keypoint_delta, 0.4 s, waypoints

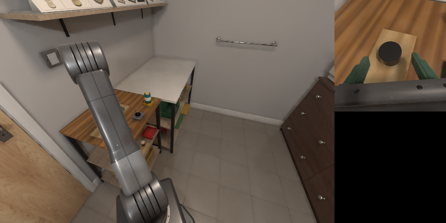R -352 594 706, -7 61 79, 100 0 9, 78. Base. Camera 648, 0 66 76, 100 0 0

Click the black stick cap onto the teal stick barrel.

R497526534500501501500501501 B500500500
